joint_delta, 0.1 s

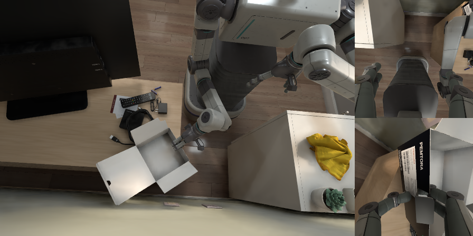R joints 19 -2 -15 109 -38 -93 62, 586 -322 67, 36 -51 -78, 44 -64 63, 4, tips 0 -13 129, 12 8 131, -12 8 130. L joints 106 19 -69 114 -84 110 6, 381 -5 346, 0 0 -100, 0 -100 0, 126, tips 0 75 145, 12 -74 147, -12 -74 147. Torso joints 114. Camera 758 -394 967, -33 7 -94, -5 99 9

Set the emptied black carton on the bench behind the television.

R526503525524508465466496t500503499i500496498m500497498
